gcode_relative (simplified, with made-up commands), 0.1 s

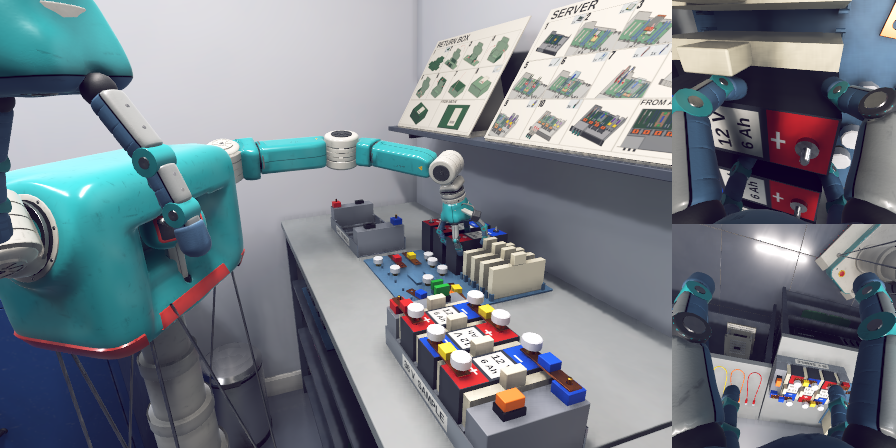R 388 -418 1275, -1 0 -100, 0 100 0, 126, tips 0 -73 123, 72 0 123, 0 72 123, -72 0 123. L 641 409 946, 24 14 -96, -23 -95 -20, 75, tips 0 47 123, 46 0 123, 0 -42 124, -42 0 123. Base. Camera 587 -578 1341, -27 91 -32, 96 26 -7

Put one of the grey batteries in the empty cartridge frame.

T2 G91 G1 X0.0 Y0.0 Z0.0 A0.0 B0.0 C0.0 S53.4
T2 M100 (thumb) 0.0 -13.6 -9.0
T2 M100 (index) -16.8 0.0 -15.5
T2 M100 (middle) 0.0 16.8 -16.1
T2 M100 (ring) 16.8 0.0 -15.8
